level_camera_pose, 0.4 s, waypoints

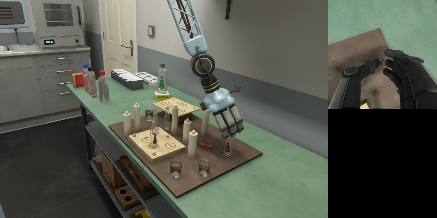R 263 427 783, 45 89 -11, 13 -18 -98, 11, tips 0 -18 175, 30 14 177, 0 17 178, -30 13 177. Base. Camera 550, 1 40 92, 100 -2 0
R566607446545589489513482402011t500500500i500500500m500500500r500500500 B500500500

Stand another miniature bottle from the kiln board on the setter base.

R565600446545589489513482402000t500504498i500499499m500495498r500499499
